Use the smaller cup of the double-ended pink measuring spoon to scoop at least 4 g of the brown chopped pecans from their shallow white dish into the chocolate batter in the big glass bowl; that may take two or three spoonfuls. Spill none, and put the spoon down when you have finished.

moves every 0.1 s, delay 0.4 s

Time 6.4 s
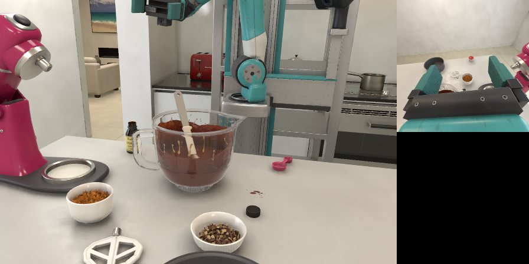C519 R469491464466507406407486533094e540451533

hold
R504503500501498501500
R510507499503494502500
R517511497505490503500
R523515497507487504500
R527517497508484505500
R528518497508483506500
R528519497508483506500
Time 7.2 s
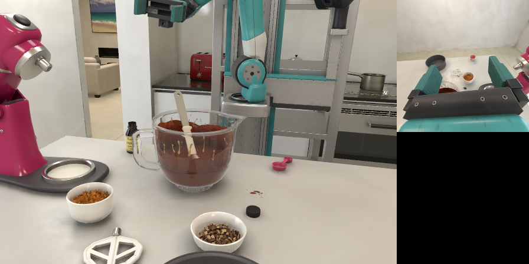C519 R471493463471509405405483527094e539451533

R528519498508483505500
R528518499507482505500
R528518499507482506500
R527518499507482506500
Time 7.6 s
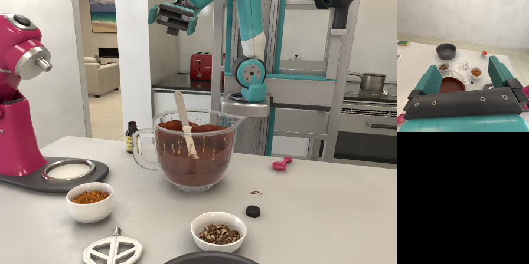C519 R483500462492519402404474503094e536452533

R527518499506483505500
R526518500506482504500
R526517500506482505468
R526517501506482505500
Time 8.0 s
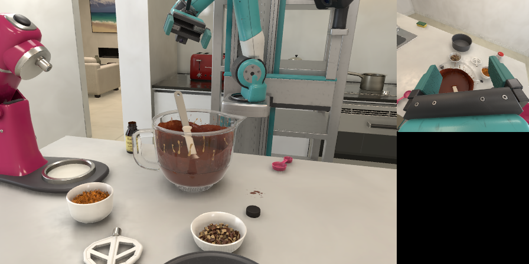C519 R495508462515529406409467475094e533452532

R526517501506482505500
R526518501506482505500
R526517502505482505500
R525517503505482504500
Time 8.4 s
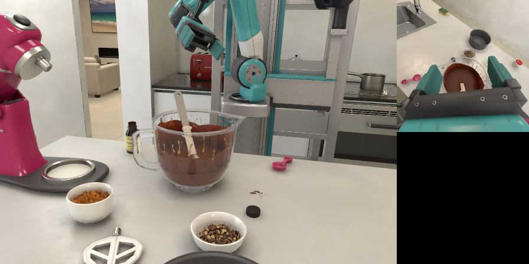C519 R506515461536539415421463450080e530453531

R525517502505481504500
R524517502505482504500
R525517503506482505500
R524517503506482505500
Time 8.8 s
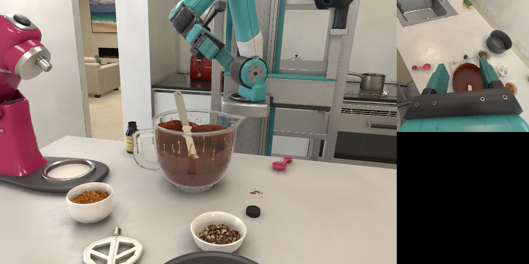C519 R517523462553548431440463429062e528453528

R524517503505482505500
R524518503505482505500
R524517504505482505500
R523517503505482505500
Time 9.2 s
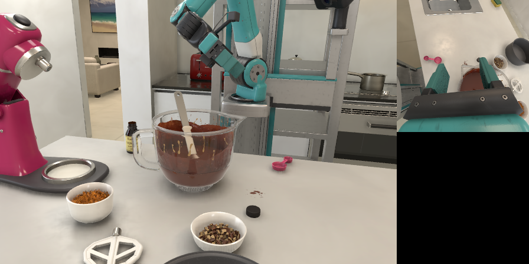C519 R527530463566557451464466413062e526454524

R522517504505482505500
R521516504506482505500
R522516504506482505500
R521516503505483505500
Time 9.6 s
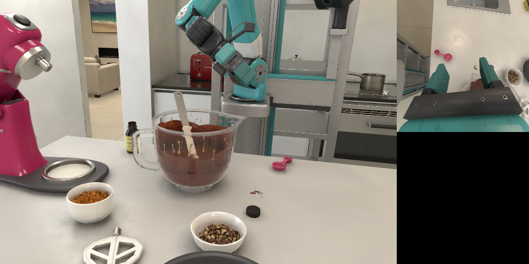C519 R538538465572565474491472405062e526454519

R521517503505483505500
R521517504505482505500
R521517504505482505500
R520517503505482505500
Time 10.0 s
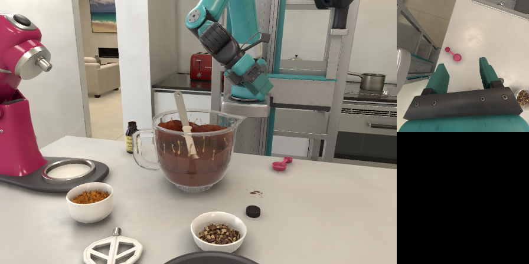C519 R547545466570571499519480404062e527455513

R519518503505482505500
R518518504504482505500
R517519504504482505500
R517520504505482504500
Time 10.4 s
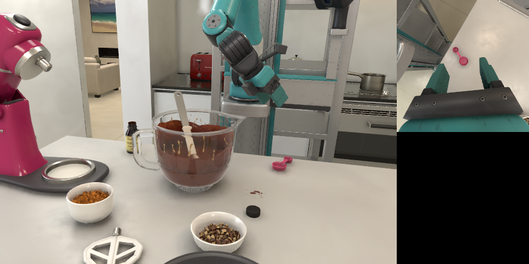C519 R556552468562575522544489411062e530457504

R515521504505482504500
R513522504505482503500
R511523504505482502500
R508526504506482500500
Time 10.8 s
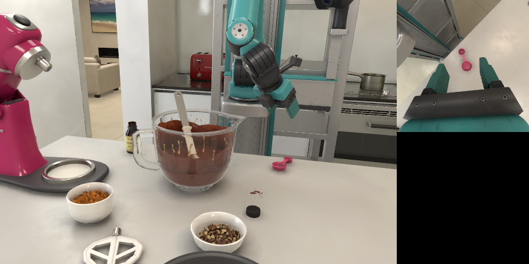C519 R563560470548577542567498426062e535461494

R505528505507483498500
R500531504507485496500
R496531505507487493500
R494527504506491492500
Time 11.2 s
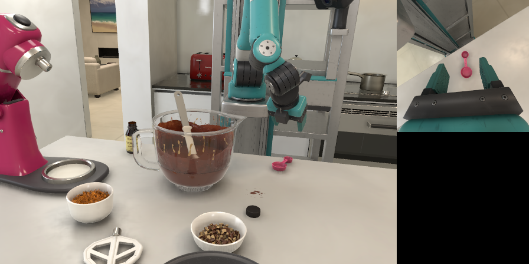C519 R569570471532575559584506446062e542467482

R493521503505495493500
R495512502503498495500
R498505501501499498500
R500500500
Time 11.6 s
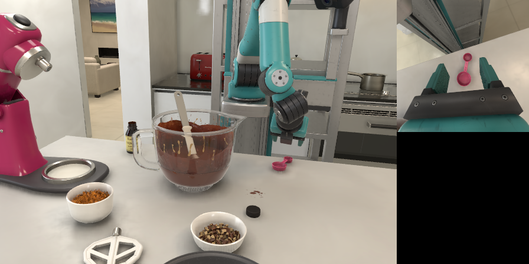C519 R568583473523565572594504466062e547479469

hold
hold
hold
R502505505500500500468
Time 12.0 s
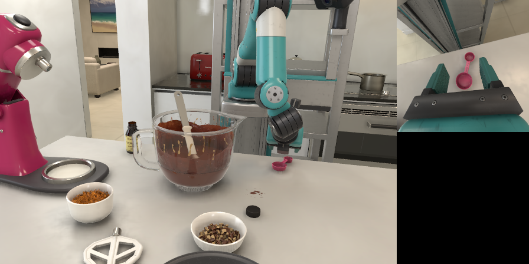C519 R567587474524561575595500470062e545486463

R505511509
R507516512
R506519512500501500500
R505520509
R503519506
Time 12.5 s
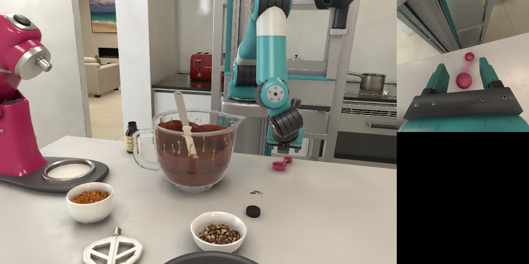C519 R567588475524561575595500469055e545486463

R502516503
R501513502
hold
R500502500
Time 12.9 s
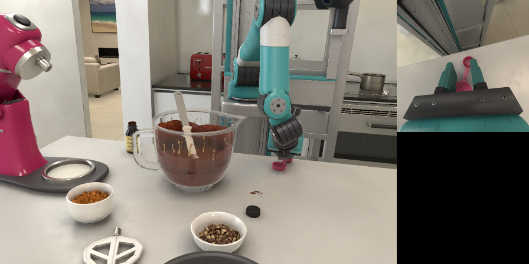C519 R569596479525561575595500469030e547491460

hold
R500500500500500500470
hold
hold
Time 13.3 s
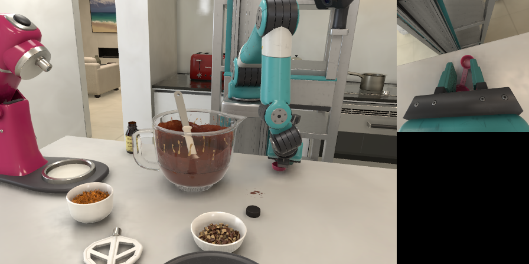C519 R570601480525561575595500469030e548496457

hold
hold
hold
R498494494499500502500
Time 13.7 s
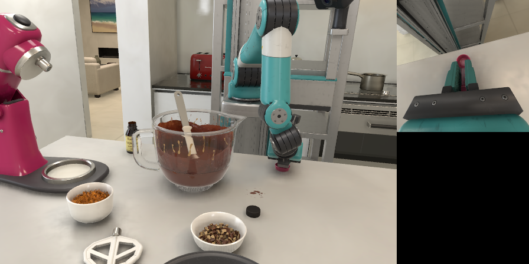C519 R570601480525561575595500469009e548496457

R496488486498501504500
R493482478497504507500
R490480471497506510500
R488480466496508513500
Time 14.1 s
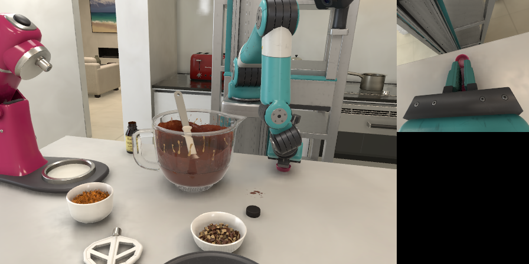C519 R570601480525561575595500469009e548496457

R486483464495510514500
R485486464494512515500
R484489464495512515500
R484491464495511514500
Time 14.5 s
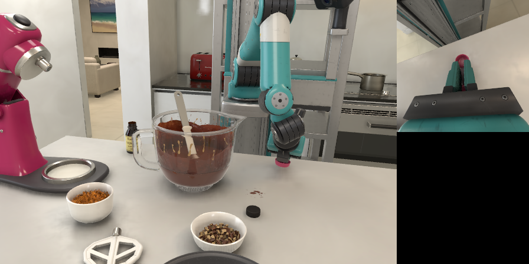C519 R567593470521568571592510462009e547489461

R482492463494512514500
R481494465493512513500
R481495465493512513500
R481495466493512513500
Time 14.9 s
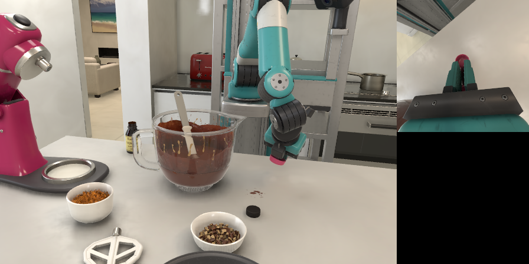C519 R560587454517577562580525446009e545484464

R481495466493513513500
R480494468493514512500
R479494469493514512500
R478494469493514512500
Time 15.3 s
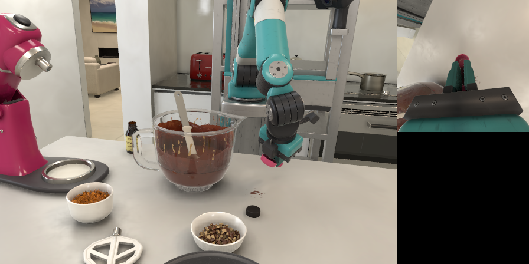C519 R552585439511585551563534430009e543484465

R479494470493513511500
R478493471492513511500
R476493471491514511500
R475494472491514510500
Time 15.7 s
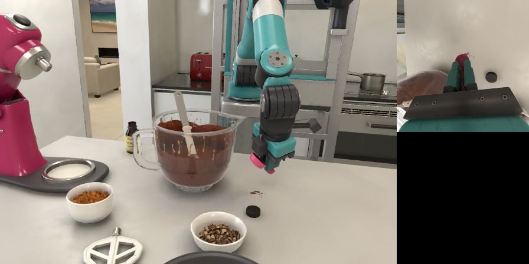C519 R543582425505591541541535416009e542485464

R474495473491514509500
R473495473490514509500
R472496472490514509500
R472498473491514509500
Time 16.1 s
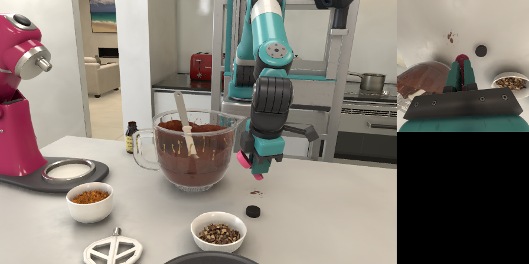C519 R534579412498596529518529406009e541487462

R471500473490514509500
R471503473490515509500
R472506474490514508500
R473510474490513508500
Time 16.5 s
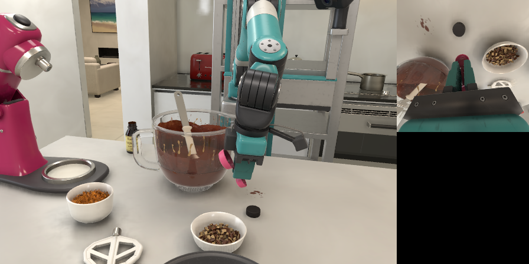C519 R522577401490598517495517402009e538491460

R476511478491512507500
R482511483493509506500
R486510488495506504500
R493505494497503502500
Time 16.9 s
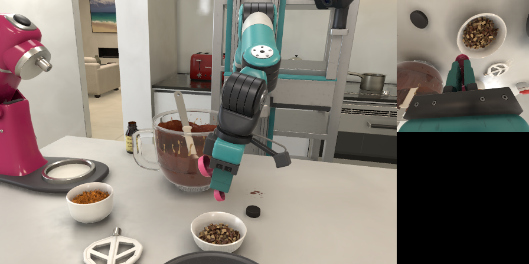C519 R510579389481598506473501404009e536499456

R498502498499501501500
hold
hold
R501507501500500503500
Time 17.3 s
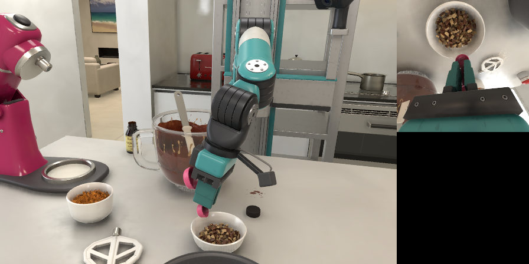C519 R503583383474597500461490408009e534507452

R502515501501501506500
R504520501501501507500
R504518500500501506500
R505516500500500504500
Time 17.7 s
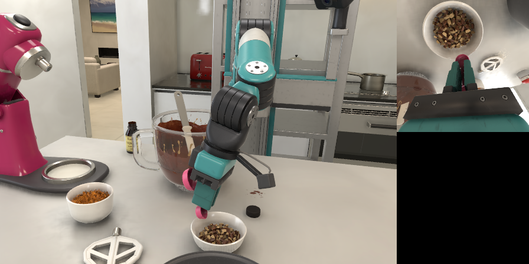C519 R503583382473596500461489409009e534508452

R506513498499500503500
R509509497
R512506496
R514505495500501499500
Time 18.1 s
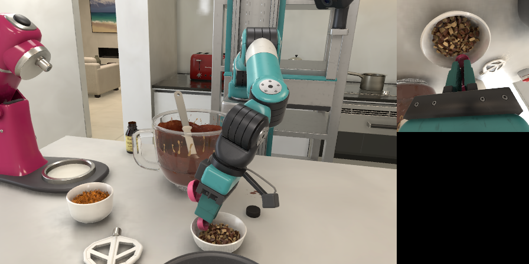C519 R504590383466594501461487409009e538513450

R514504494499501497500
R513503494498501492500
R511500495496500487500
R508500496494500483500
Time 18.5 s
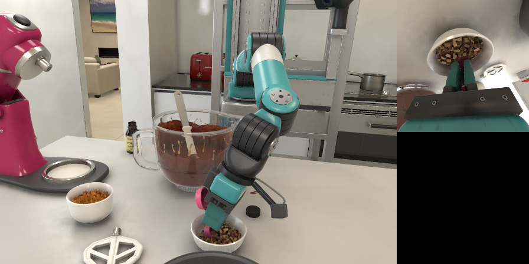C519 R508594381463593500461485409009e540516448

R507499497493500481500
R505499498494500480500
R504497499493500480500
R502496500493500481500
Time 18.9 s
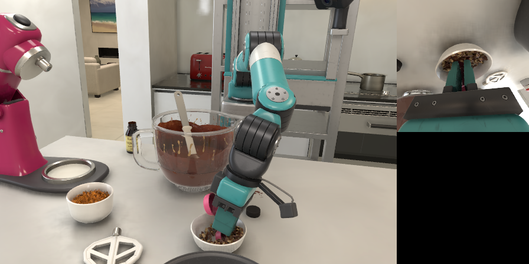C519 R513595379475597497459486410009e539515449

R501495500492500481500
R499496500492500481500
R498496501492500481500
R497496501493500481500
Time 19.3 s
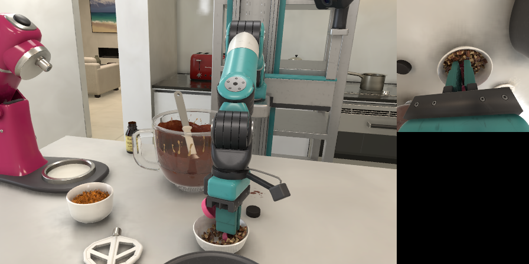C519 R515595379503599487455490411009e529509452

R496494501493500482500
R494491502493501482500
R493488503493501483500
R491487503494501487500
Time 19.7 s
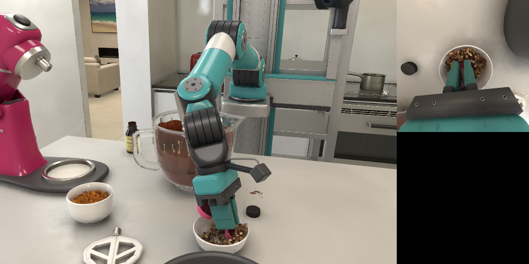C519 R515593379529593477453493412009e517509455

R492488503496500492500
R495492502498500496500
R498497501
hold
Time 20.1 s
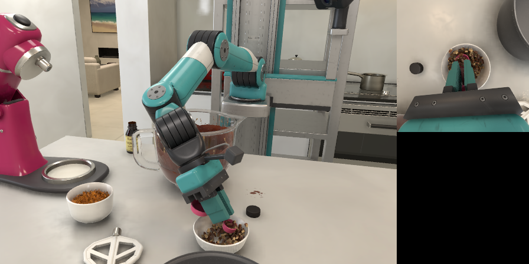C519 R513589380550580468450496413009e506515458

hold
hold
hold
hold
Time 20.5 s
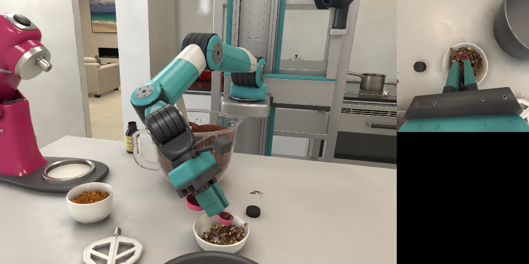C519 R511586380554577466450497414009e502517460

hold
hold
R500500500
hold
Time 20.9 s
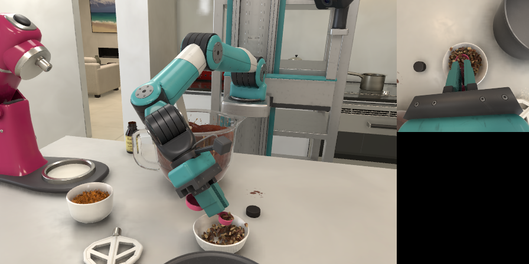C519 R511586380554577465450497414009e502517460

hold
R499493501
R498485502500501501500
R497474505499502501500
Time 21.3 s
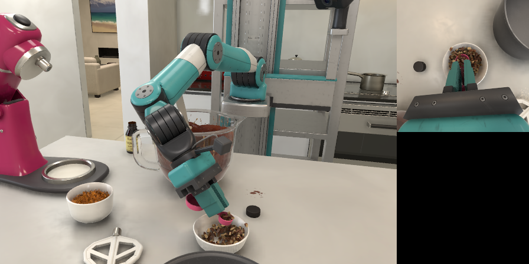C519 R511586380554577466450497414009e502517460

R495467508499503502500
R493460512498505502500
R492455517496506501500
R491454522493506501500
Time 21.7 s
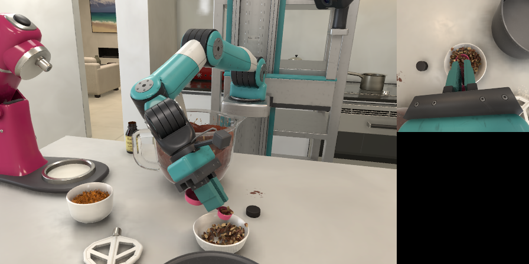C519 R510582381553577465449496414009e502515460

R490456526492507501500
R490458531490508499500
R490462534489509498500
R491465539489511496500
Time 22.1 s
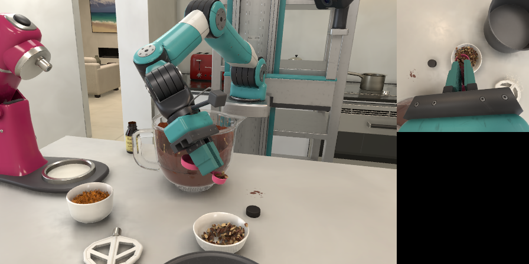C519 R507565387549576457443491418009e504497468

R493470541489512495500
R493475542490513493500
R494479541491513491500
R495483538491512489500
